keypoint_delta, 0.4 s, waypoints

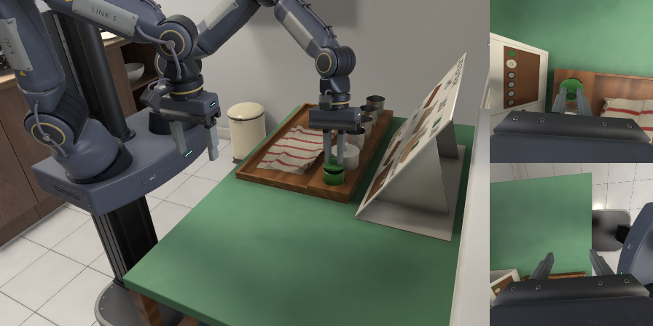R -134 365 678, 0 100 0, -87 0 49, 70. L 166 480 792, -5 96 -26, -87 9 48, 18. Base. Camera 571, -5 51 86, 99 10 0

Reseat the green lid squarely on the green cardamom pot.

R500500500 L495463472524505546492512563 B500500500
